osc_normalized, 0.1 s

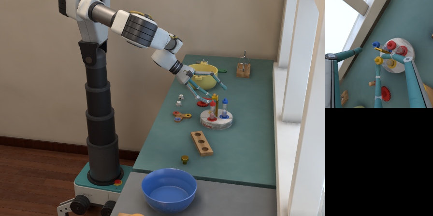R 577 -57 102, 77 12 -63, -62 -12 -78, 52, tips 0 -63 199, 16 7 199, -16 6 199. Base. Camera 814 -1703 927, -24 85 -47, 96 27 -1

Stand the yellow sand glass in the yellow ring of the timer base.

[-0.001, -0.001, -0.002, 0.000, 0.000, 0.000, 0.58, 0.000, 0.000, 0.000, 0.000, 0.000, 0.000, 0.000, 0.000, 0.000, 0.000, 0.000, 0.000]
